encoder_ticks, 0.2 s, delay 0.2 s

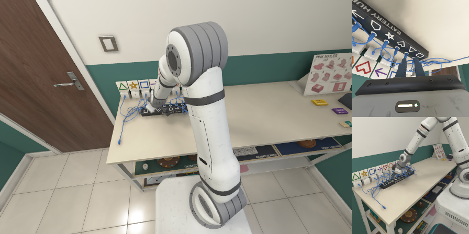R joints -24 25 121 22 -1 -46, 585 231 108, 54 23 -81, -67 70 -25, 19. Torso joints 519. Base. Camera 1 143 687, 64 -6 -76, -9 -100 0
1775,2335,3420,2299,2031,1519,19,519,0,0,2048

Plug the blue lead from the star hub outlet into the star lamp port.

1712,2323,3379,2347,2208,1210,19,519,0,0,2048
